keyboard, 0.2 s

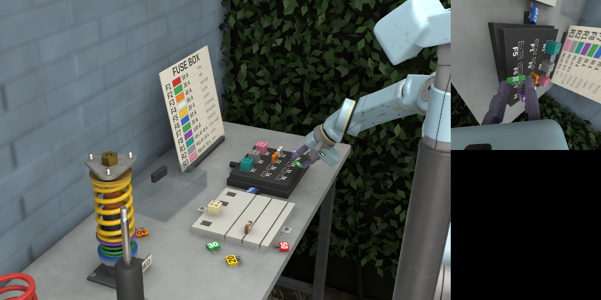R 204 721 1420, -64 73 25, -75 -66 2, 27. Base. Camera 819, 0 44 90, 100 -1 0

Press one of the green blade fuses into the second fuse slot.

> a8 r4 w9 k10 e12 j6 x27
